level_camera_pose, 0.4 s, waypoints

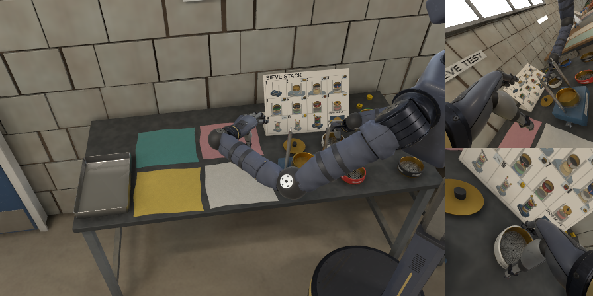R 491 1290 1391, 0 100 -1, -27 1 96, 96, tips 15 -11 123, 21 105 124, 4 104 125, -13 100 122, -28 100 105. L 103 993 1119, 38 82 43, -54 58 -61, 96, tips 15 12 123, 21 -106 124, 4 -106 125, -13 -107 122, -28 -104 102. Base. Camera 1324, -2 69 72, 100 3 0
R623823598500600499473501596096t500500500i500500500m500500500r500500500l500500500 L526748530538582543446558439096t500500500i500500500m500500500r500500500l500500500 B500500500

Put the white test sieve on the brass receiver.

R623819598500600500473500596087t501540503i499481504m501487500r501495501
